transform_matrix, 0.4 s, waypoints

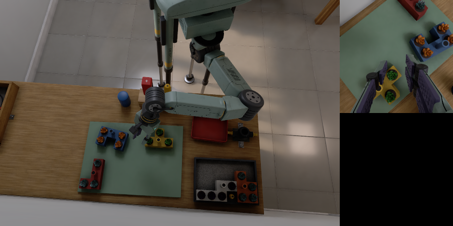R 551 -391 152, 21 -36 -91, -87 -50 0, 36. Base. Camera 805 -344 1085, -33 10 -94, 28 96 1
matrix: 0.450 -0.868 0.211 0.551 -0.789 -0.497 -0.361 -0.391 0.418 -0.004 -0.909 0.152; gripper: 0.036
base: 0.000 0.000 0.000

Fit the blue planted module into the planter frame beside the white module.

matrix: 0.038 -0.999 0.012 0.468 -0.909 -0.040 -0.415 -0.485 0.415 0.005 -0.910 0.136; gripper: 0.035
